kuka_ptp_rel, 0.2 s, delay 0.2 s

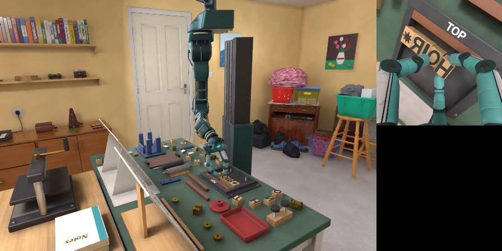R joints -81 -27 115 51 -38 121, 37 286 47, -17 40 -90, 35 -83 -44, 36, tips 0 -26 152, 23 13 153, -23 13 153. Torso joints 792. Base. Camera 285 1223 526, -10 -96 -26, -99 11 -3

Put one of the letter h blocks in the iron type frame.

PTP_REL {A1 -0.74, A2 0.22, A3 -0.51, A4 -0.25, A5 0.77, A6 0.36}
GRIP(22.0)
